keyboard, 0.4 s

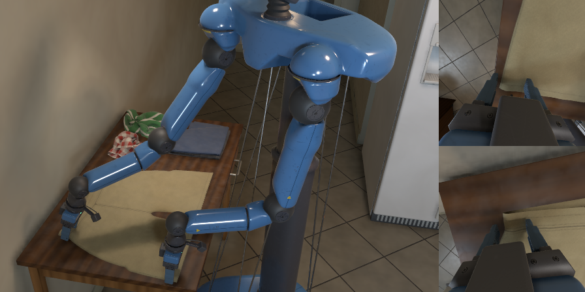R -517 1216 1303, -31 95 5, 17 0 99, 58. L -126 1221 1117, -11 99 2, 17 0 99, 58. Base. Camera 2041, 1 54 84, 100 -3 0

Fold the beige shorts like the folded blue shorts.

R> f6 w1 L> f3
